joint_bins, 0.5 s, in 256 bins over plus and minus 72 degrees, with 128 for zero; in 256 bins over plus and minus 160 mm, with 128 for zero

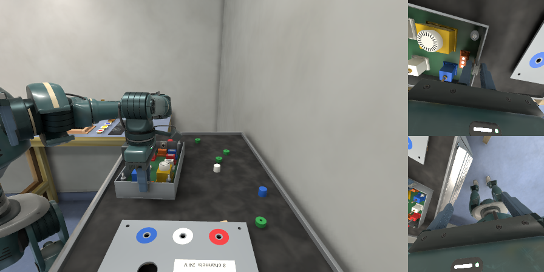R joints 126 7 -81 97 -52 97 -84, 284 51 1300, 0 0 -100, 0 -100 0, 110. L joints 77 79 -62 125 -84 104 -89, 343 333 1131, 0 0 -100, 71 -71 0, 20. Torso joints 500. Base. Camera 778 105 1457, -65 66 -37, 70 71 3

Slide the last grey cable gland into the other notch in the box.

128 128 128 128 128 128 128 255 128 128 128 128 128 128 128 22 128 128 128 128
